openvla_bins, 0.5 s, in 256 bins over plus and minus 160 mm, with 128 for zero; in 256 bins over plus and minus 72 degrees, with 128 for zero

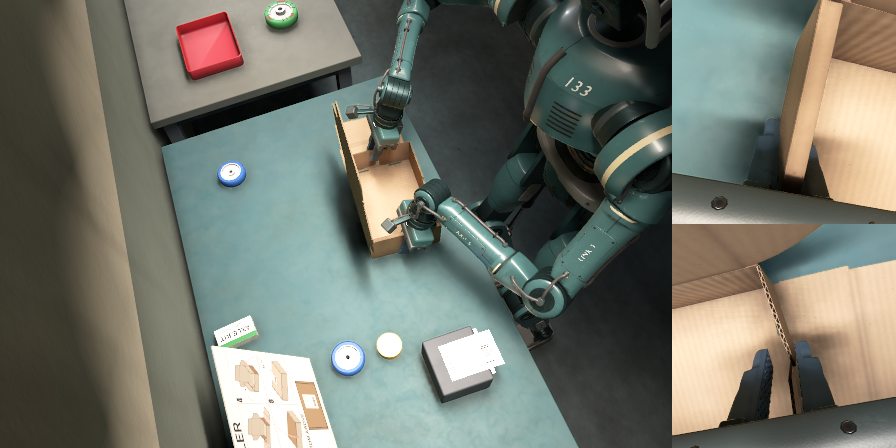R 94 -182 1493, -19 53 83, -23 -84 49, 22. L 158 53 1412, -22 54 82, -22 -84 49, 10. Base. Camera 1290, -10 -48 -87

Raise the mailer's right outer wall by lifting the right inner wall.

105 57 137 135 140 121 0 128 128 128 128 128 128 20 128 128 128
